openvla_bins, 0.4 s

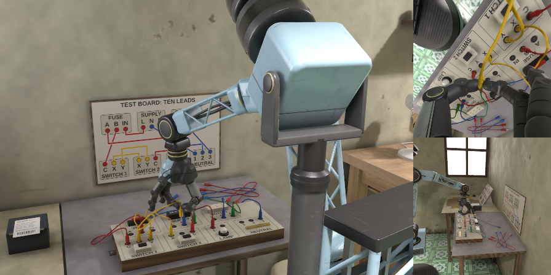R -81 226 1297, 4 94 34, -87 -14 47, 4, tips 0 -16 159, 30 95 176, 0 11 161, -30 95 176. Camera 1519, 0 -96 -27

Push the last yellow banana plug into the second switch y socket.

129 148 133 128 128 128 0 128 128 128 128 128 128 128 128 128 128 128 128
